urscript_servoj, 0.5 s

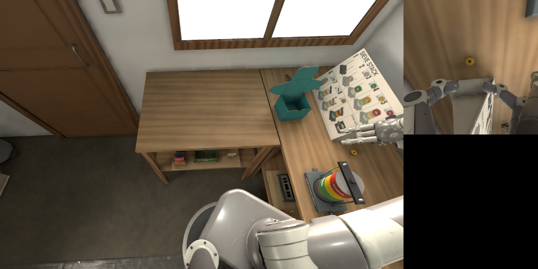R joints 49 73 51 59 -70 75 -137, 730 -302 105, 9 5 -99, -37 93 1, 45, tips 0 -35 157, 30 124 157, 0 33 160, -30 123 159. Torso joints 844. Base. Camera -4 190 874, 41 24 -88, 51 -86 0
servoj([0.8501, 1.2664, 0.8871, 1.0334, -1.2265, 1.3053, -2.3878])
rq_move(180)
set_thumb([0.000, -0.035, 0.157])
set_index([0.030, 0.124, 0.157])
set_middle([0.000, 0.033, 0.160])
set_ring([-0.030, 0.123, 0.159])
set_torso([0.844])
set_base([0.000, 0.000, 0.0000])

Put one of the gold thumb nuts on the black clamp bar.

servoj([0.8648, 1.2963, 0.8709, 1.0635, -1.2270, 1.2433, -2.3578])
rq_move(179)
set_thumb([0.000, -0.035, 0.158])
set_ring([-0.030, 0.125, 0.156])
set_base([0.000, 0.000, 0.0001])
